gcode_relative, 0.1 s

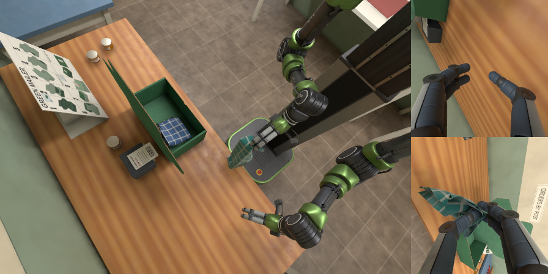R 423 -52 261, 88 0 -47, 47 0 88, 0, tips 0 -6 147, 12 5 148, -12 5 148. L 579 149 132, 38 -55 -74, -43 61 -67, 33, tips 0 25 145, 12 -25 147, -12 -25 147. Base. Camera 765 -51 934, -28 -19 -94, -79 60 12

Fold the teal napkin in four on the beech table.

T1 G91 G1 X0.0 Y0.0 Z0.0 A0.0 B0.0 C0.0 S0.4
T2 G91 G1 X0.0 Y0.0 Z0.0 A0.0 B0.0 C0.0 S32.7
